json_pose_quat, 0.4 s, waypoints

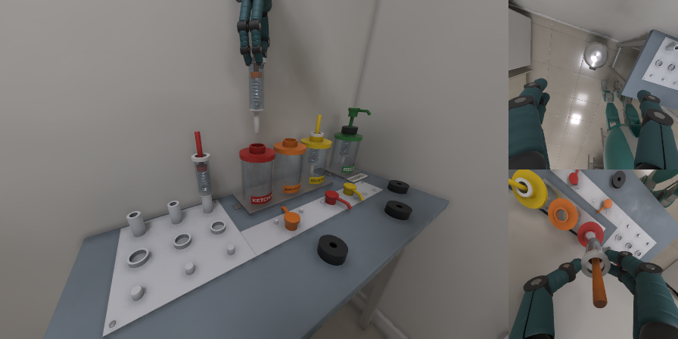R 476 -373 363, -1 2 -100, -44 90 2, 31, tips 0 -23 144, 12 24 146, -12 26 146. L 489 290 370, 0 0 -100, 0 -100 0, 126, tips 0 75 145, 12 -74 147, -12 -74 147. Base. Head -45 24. Camera 174 -65 293, 65 -64 -41, -70 -71 0
{"right": {"position": [0.476, -0.373, 0.363], "rotation": [0.003, 0.225, -0.974, -0.009], "gripper": 0.031, "thumb": [0.000, -0.023, 0.144], "index": [0.012, 0.024, 0.146], "middle": [-0.012, 0.026, 0.146]}, "left": {"position": [0.489, 0.290, 0.370], "rotation": [0.000, -1.000, 0.000, -0.001], "gripper": 0.126, "thumb": [0.000, 0.075, 0.145], "index": [0.012, -0.074, 0.147], "middle": [-0.012, -0.074, 0.147]}, "base": [0.000, 0.000, 0.000], "head": [-0.779, 0.418]}

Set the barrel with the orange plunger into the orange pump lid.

{"right": {"position": [0.454, -0.479, 0.348], "rotation": [0.006, 0.225, -0.974, -0.012], "gripper": 0.016, "thumb": [0.000, 0.012, 0.126], "index": [0.012, -0.004, 0.135], "middle": [-0.012, -0.004, 0.134]}, "left": {"position": [0.490, 0.290, 0.369], "rotation": [0.001, -1.000, 0.000, 0.000]}, "head": [-0.777, 0.419]}
